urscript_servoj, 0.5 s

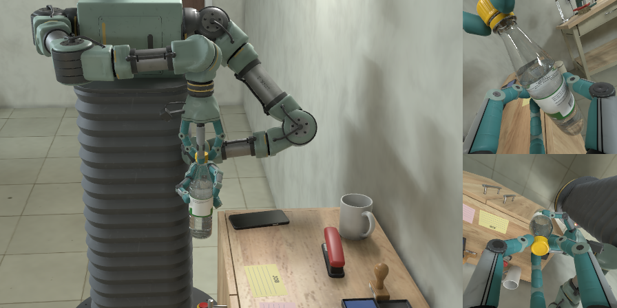R joints 89 -13 -85 77 -131 116 54, 427 174 237, 0 0 -100, -100 5 0, 25, tips 0 -20 146, 13 16 146, -22 4 146. L joints 32 44 -100 128 -19 -117 -131, 421 190 122, 99 5 -9, 5 -100 0, 42, tips 0 47 147, 10 -17 140, -11 -17 141. Torso joints 433. Camera 1843 121 815, -92 8 -38, 8 100 1
servoj([1.5530, -0.2265, -1.4890, 1.3378, -2.2867, 2.0200, 0.9403]) # right
rq_move(209) # right
set_thumb([0.000, -0.020, 0.146]) # right
set_index([0.013, 0.016, 0.146]) # right
set_middle([-0.022, 0.004, 0.146]) # right
servoj([0.5582, 0.7620, -1.7372, 2.2303, -0.3345, -2.0494, -2.2934]) # left
rq_move(180) # left
set_thumb([0.000, 0.047, 0.147]) # left
set_index([0.010, -0.017, 0.140]) # left
set_middle([-0.011, -0.017, 0.141]) # left
set_torso([0.433])

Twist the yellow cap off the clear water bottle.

servoj([1.5533, -0.2275, -1.4910, 1.3370, -2.2844, 2.0188, 1.0199]) # right
rq_move(237) # right
set_thumb([0.000, -0.008, 0.140]) # right
set_index([0.007, -0.008, 0.137]) # right
set_middle([0.001, 0.009, 0.138]) # right
servoj([0.5567, 0.7625, -1.7364, 2.2339, -0.3338, -2.0511, -2.2945]) # left
rq_move(207) # left
set_thumb([0.000, 0.016, 0.138]) # left
set_index([0.002, -0.001, 0.134]) # left
set_middle([-0.003, -0.001, 0.134]) # left
